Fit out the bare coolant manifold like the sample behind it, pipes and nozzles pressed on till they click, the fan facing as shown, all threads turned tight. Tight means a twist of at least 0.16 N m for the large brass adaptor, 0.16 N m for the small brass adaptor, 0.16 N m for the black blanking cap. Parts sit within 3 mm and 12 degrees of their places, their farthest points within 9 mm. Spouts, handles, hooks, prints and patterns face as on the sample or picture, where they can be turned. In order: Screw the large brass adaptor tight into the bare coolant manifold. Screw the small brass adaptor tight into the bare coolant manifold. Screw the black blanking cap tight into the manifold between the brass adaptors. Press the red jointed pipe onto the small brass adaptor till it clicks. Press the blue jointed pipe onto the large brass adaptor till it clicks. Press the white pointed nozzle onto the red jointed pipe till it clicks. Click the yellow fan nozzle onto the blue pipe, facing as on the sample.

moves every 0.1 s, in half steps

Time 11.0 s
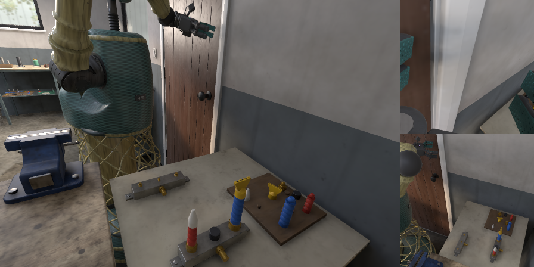C524 R512484499593528475472509405112e429422407

hold
B502500494
B509500479
B516499461
B520499451
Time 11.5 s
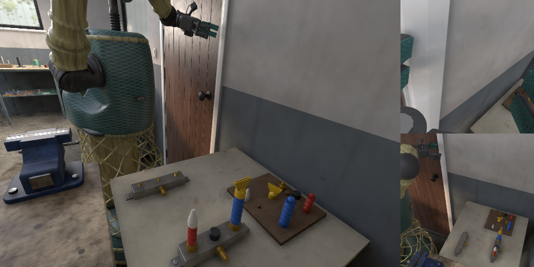C524 R514484490591528469465509407112e425422402

R501500494 B519499452
B515499461
B508500479
hold
R499500506
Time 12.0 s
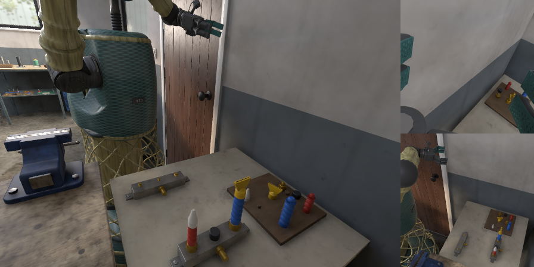C524 R516484472587528459455509411112e418423394

hold
R500500500
hold
hold
R511514478497498505460
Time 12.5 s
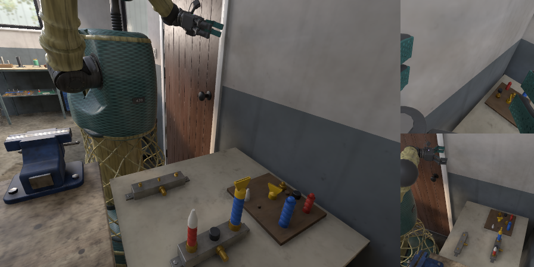C524 R516484472587528459456509411112e418422395

R522530454492496512460
R531542433488494520460
R536548427486492524460
R536552424482488528483
R536554421480486532500
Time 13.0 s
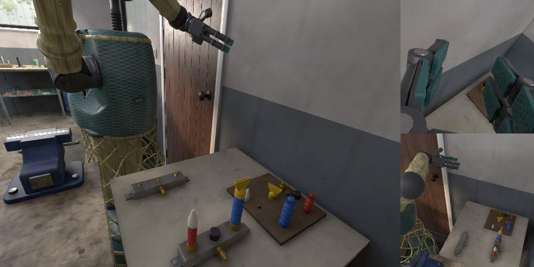C524 R525497453583541462464487408052e417430382

R538556417480484535500
R538556417479480538500
R538554420479478541500
R538552420477476542500
R538556420477472542500e500538459
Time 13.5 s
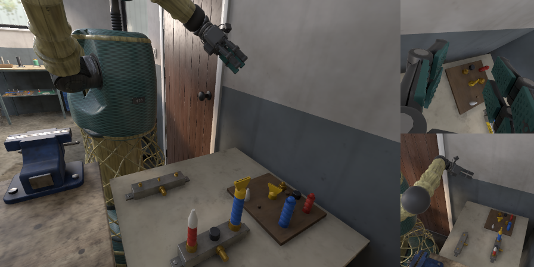C524 R535512430570563467493460409052e414439369

R536556418480468542500e503544456
R535556417480466542500e507544461
R535554420482464541500
R537554423485460541500
R539554421486458540500
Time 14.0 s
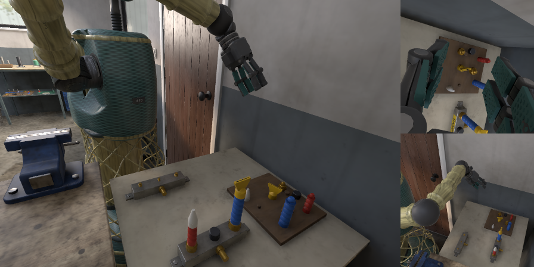C524 R544526410553581476536453420052e417452358

R536556418488458539500
R535556420489458537500
R536556421492456535500
R537556423494456534500e543572477
R538558420497458531500
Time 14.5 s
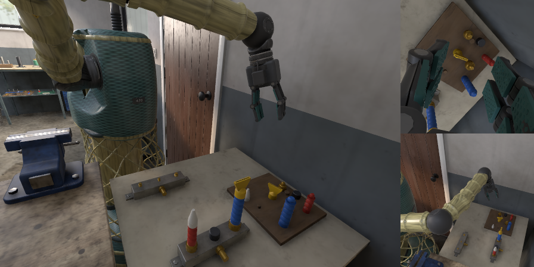C524 R554542388530595487579468447052e427469351

R538558420499458530500
R536556421500460526500
R535556422502464524500
R534556425504466520500
R536556427504470517500
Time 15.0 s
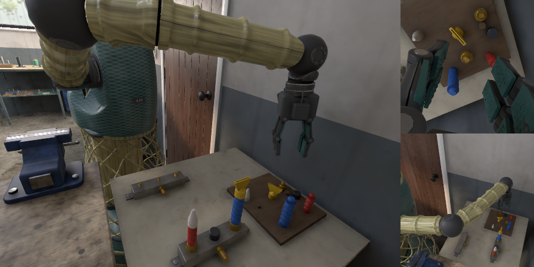C524 R565559363507600498598493482052e440488350

R532550435501476514500
R527546444500480510500
R521540457501488504500
R516536466500494503500
R509520482
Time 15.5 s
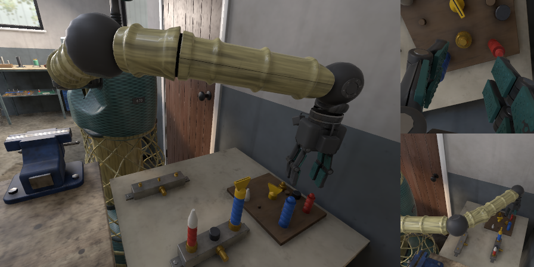C524 R571571350499600501600501495052e451501353

hold
hold
R500498500
R500502500499500498492
R494514508
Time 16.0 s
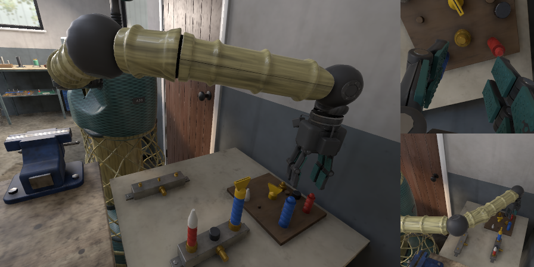C524 R571572351500600500600500495049e451502353

R487528513
R486540511
R491548508
R497546505
R500538503
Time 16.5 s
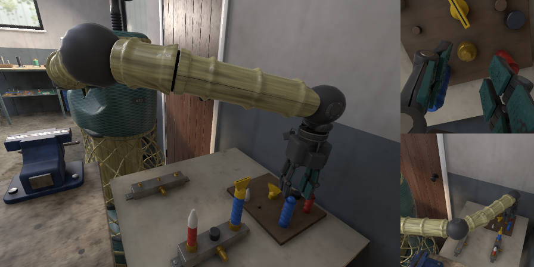C524 R568582353500600500600500495044e449506351

R500520503
hold
hold
hold
hold
R500522500
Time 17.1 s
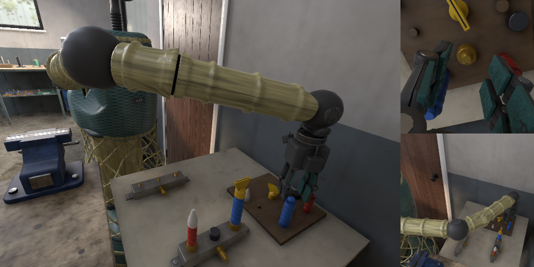C524 R568585353500600500600500495044e449507351

R500544500
R500554500
R502548499
R500536500
R498528501
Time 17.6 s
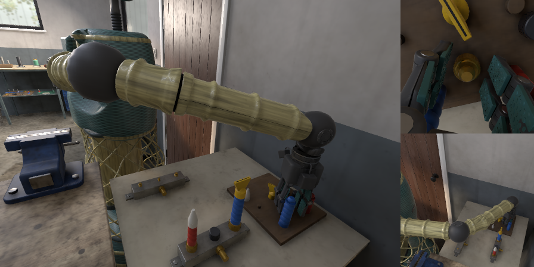C524 R568597353500600500600500495045e451513350

R500514500
hold
hold
hold
R500500500500500500460
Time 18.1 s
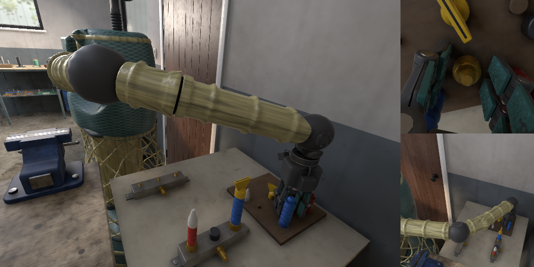C524 R568599353500600500600500495044e451514350

R500500500500500500460
R498500501500500500460
hold
hold
hold
R500496500
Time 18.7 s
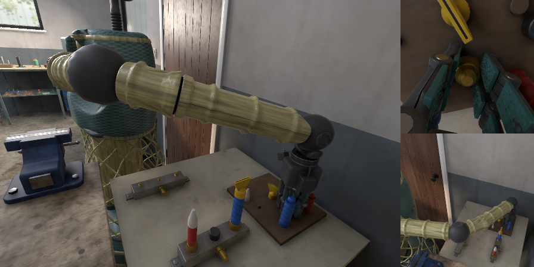C524 R568599353500600500600500495025e451514350

R500478500
R501456502
R501436502
R494428505500498500500
R466438515500492500500
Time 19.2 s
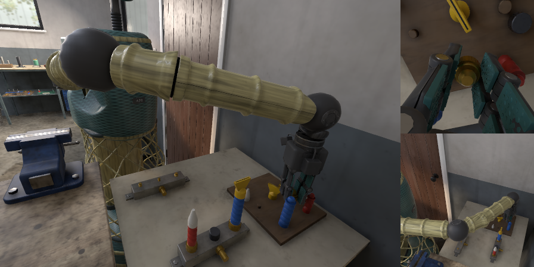C524 R568587353501600500600499496025e449508350

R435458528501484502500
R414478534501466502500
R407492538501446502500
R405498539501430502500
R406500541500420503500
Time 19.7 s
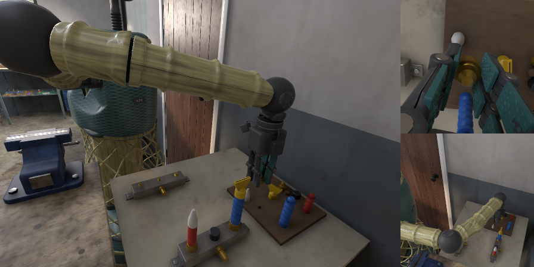C524 R544581364501600499591499542025e429500339

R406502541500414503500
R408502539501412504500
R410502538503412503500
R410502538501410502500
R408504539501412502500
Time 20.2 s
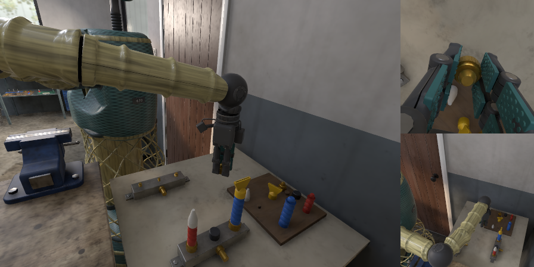C524 R519581374501600499531500595025e410500331

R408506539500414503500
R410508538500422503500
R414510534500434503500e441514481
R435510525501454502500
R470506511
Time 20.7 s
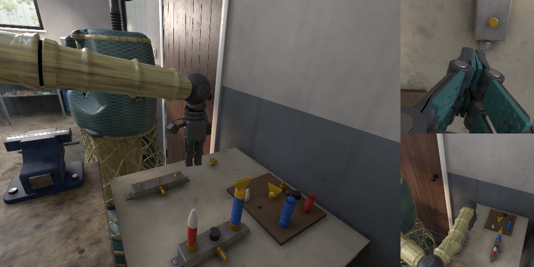C524 R498583383501600499473501596000e394502327

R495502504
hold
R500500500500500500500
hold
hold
